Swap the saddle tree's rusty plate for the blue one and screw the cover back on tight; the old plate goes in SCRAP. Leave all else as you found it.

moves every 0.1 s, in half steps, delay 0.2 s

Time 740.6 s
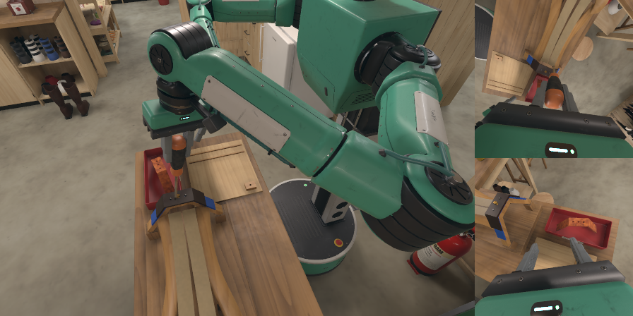C546 R456643412453576456431500573066e464578525 L465593342479598499419482443029e552569298

L464540539503490480500e439486547
R504498500 L482536522501494491500e467492527
L496528510
L504512505
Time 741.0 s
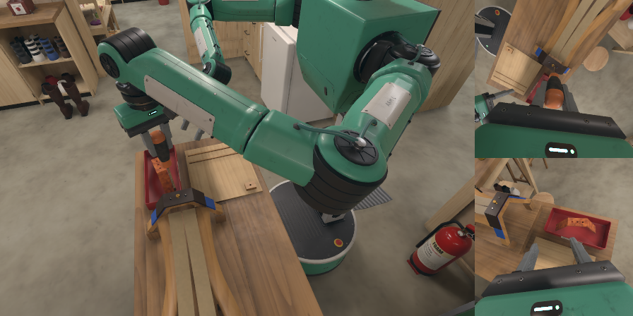C546 R455643413453576455431500572066e464578526 L453601354499600500424500435029e534567310

hold
L502498501
hold
hold
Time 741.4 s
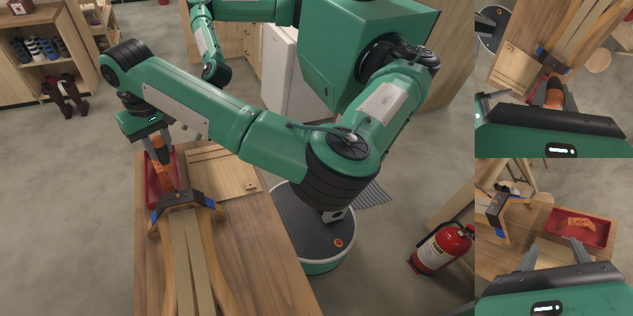C546 R456642413453576455431500572066e464578526 L453605355500600500424500435029e533568311

hold
L504496500
hold
hold
